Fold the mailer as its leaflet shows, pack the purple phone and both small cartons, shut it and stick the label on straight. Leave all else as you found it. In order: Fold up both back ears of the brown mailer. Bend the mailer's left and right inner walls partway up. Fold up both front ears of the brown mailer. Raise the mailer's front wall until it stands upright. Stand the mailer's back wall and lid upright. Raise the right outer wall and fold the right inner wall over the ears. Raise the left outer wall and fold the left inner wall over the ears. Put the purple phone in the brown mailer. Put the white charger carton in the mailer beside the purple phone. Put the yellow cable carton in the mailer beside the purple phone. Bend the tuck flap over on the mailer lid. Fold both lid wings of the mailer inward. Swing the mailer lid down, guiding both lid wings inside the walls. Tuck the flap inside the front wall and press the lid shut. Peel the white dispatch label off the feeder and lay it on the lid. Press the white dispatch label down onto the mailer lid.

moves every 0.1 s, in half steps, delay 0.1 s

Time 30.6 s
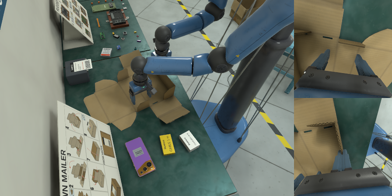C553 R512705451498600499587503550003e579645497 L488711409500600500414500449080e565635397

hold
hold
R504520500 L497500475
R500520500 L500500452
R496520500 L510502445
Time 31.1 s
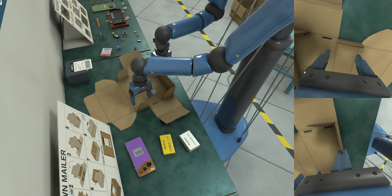C553 R512705451498600499587503550003e579645497 L488711408500600500414500449080e565635397

R493520499 L520502452
R493520499 L522498475
L520492500499502498500
L516482510
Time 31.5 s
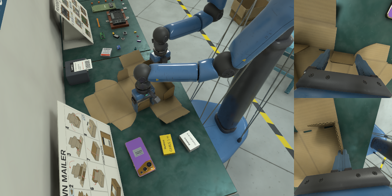C553 R512705451500600500587499550003e577645495 L492711397499600500414500449080e570638393

L519476513
L527472516
L535472519
L542476525
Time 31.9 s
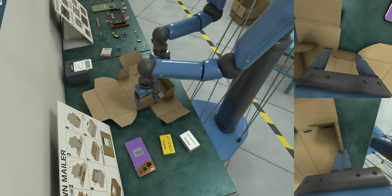C553 R511705451501600501586499551003e577645495 L495705399498600500413498450081e575640394

L551484530
L555494530503500492500
L555502530504500489500
L552512527504500489500
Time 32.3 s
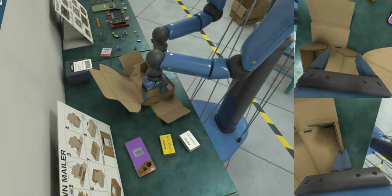C553 R511705451501600500586499551003e577645495 L504698405498600499413498450081e584642394

L546520523504500489500
L534526517
L521526512502500495500
L509526505501500497500
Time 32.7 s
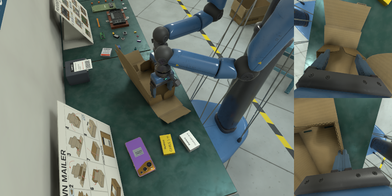C553 R512705451500600500586500551003e577645495 L513698410500600500413500450079e591643394

L499524498502500499500
L497522497501500497500
hold
hold
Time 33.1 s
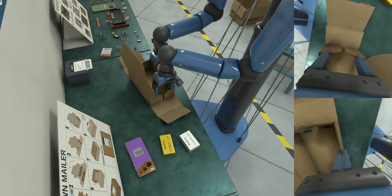C553 R512705451500600500586500551003e577645495 L515699411498600499413498450079e593644394

R496518500500502500540 L497520499502500495494
R494516501500500500540 L499518498
R494512501500500500540
R494504501500500500540 L497518497
R496474502498500501540
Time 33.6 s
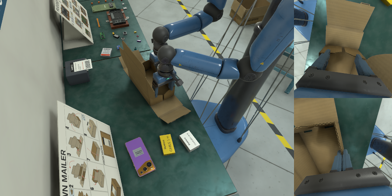C553 R511705451501600500586499551014e577645495 L515700411499600500413499450074e593644394

R494440505499504503540
R474440529500524500536
R450454555502546499500 L499518498501500497500
R435474574502562499500
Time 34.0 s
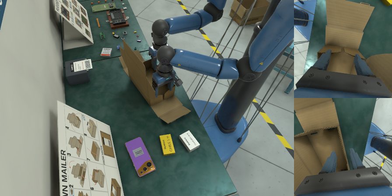C553 R510697452500600499588501548043e577645495 L514699411499600500413499450073e593644394

R428492583500568500500
R425500587500568500500
R424502583502568499500
R418504581504570505500
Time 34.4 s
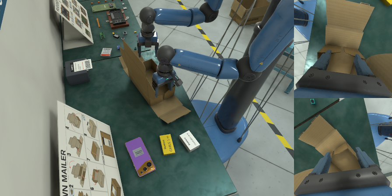C553 R494692471500600499600500497078e570644494 L514699411499600499414499450073e593644394

R414506581508572507500
R411508580509572509500
R409510581509570511500
R411518580509570511500
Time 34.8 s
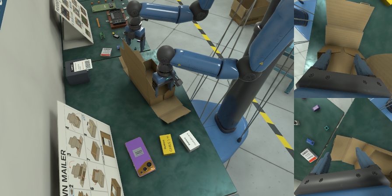C553 R478693486497600503588504452078e557642494 L514699411499600499414498450073e593644394

R417530573509568511500
R443554552510544508500
R470572527509516505500
R490568507
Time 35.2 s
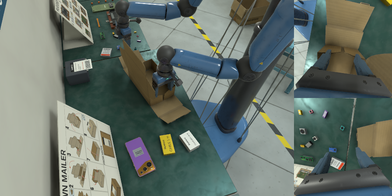C553 R460700504493599513551515416078e543638496 L514699411499600499414498450073e593644394

R498550495
R504524485501498502500
R508500479
R513480475497500499500
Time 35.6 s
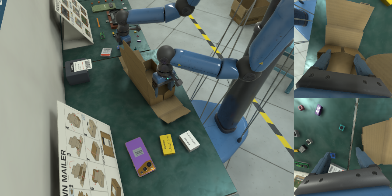C553 R459710503491599515551517415078e542637496 L514699411499600499414498450073e593644394

R513464470492500497500
R518458461487500495500
R521456453484500494500
R524450445480500496500
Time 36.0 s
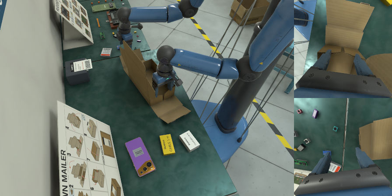C553 R463703497493599509551512415078e546639495 L514699411499600499414498450073e593644394

R527446435478500501500
R530450427482500508500
R533458419485500516500
R534470414486500522500
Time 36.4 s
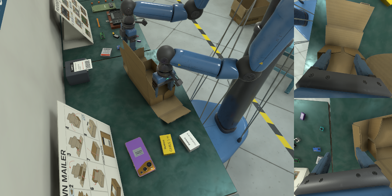C553 R470691484491600495551500414078e553641494 L514699411499600499414498449073e593644394

R534484414487500524500
R534502414486500522500
R530518421486500522500
R522540437487500524500
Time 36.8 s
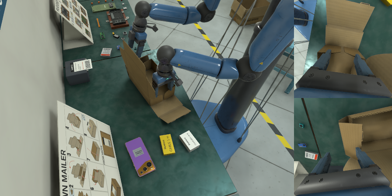C553 R478687466475596485551500414078e569644494 L514699411499600500414499449073e593644394

R511556456485500524500
R501560478488500523500
R495558494493500523500
R490554502499498522500
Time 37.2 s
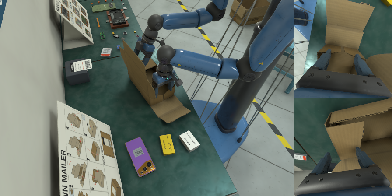C553 R482695456461589476551500414078e581645497 L514699411499600500414499450073e593644394

R488548508506498519500
R488540512510500513500
R487534515508500507500
R491520509505500502500
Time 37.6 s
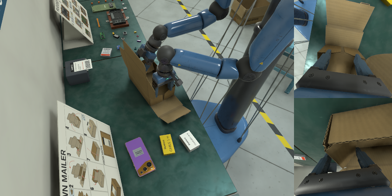C553 R481707457447581477551510414078e585644498 L514699411499600500414499450073e593644394

R495508502
hold
hold
R496504500500500500460
R496506500500500500460
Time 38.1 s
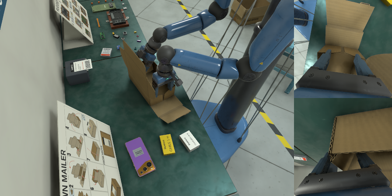C553 R480709458446581479551512415078e584644498 L514699411499600500414499450073e593644394

R496508502500500500460
R496508502502500499460
R495506502503500501460
R495506502501500502460
